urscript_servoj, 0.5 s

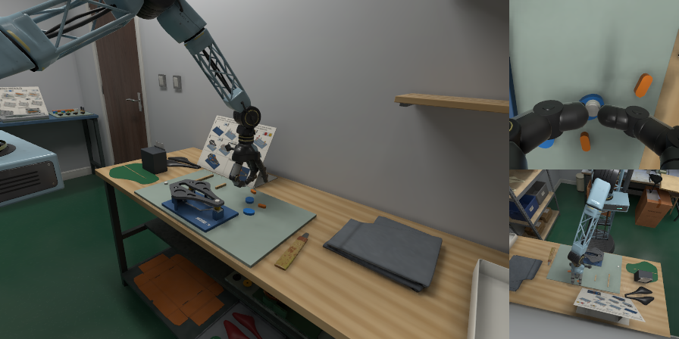R joints 4 55 -15 91 21 36 -24, 765 -178 76, 0 0 -100, 100 -10 0, 8, tips 0 -18 158, 30 101 173, 0 14 160, -30 101 173. Torso joints 584. Base. Camera -36 -726 514, 79 50 -36, 55 -84 4
servoj([0.0712, 0.9525, -0.2571, 1.5963, 0.3579, 0.6370, -0.4140])
rq_move(242)
set_thumb([0.000, -0.018, 0.158])
set_index([0.030, 0.101, 0.173])
set_middle([0.000, 0.014, 0.160])
set_ring([-0.030, 0.101, 0.173])
set_torso([0.584])
set_base([0.000, 0.000, 0.0000])

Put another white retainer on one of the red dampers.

servoj([-0.0554, 0.7853, -0.2430, 1.8859, 0.3603, 0.5167, -0.3532])
rq_move(255)
set_thumb([0.000, -0.014, 0.156])
set_middle([0.000, 0.008, 0.157])
set_ring([-0.030, 0.100, 0.174])
set_base([0.000, 0.000, -0.0002])
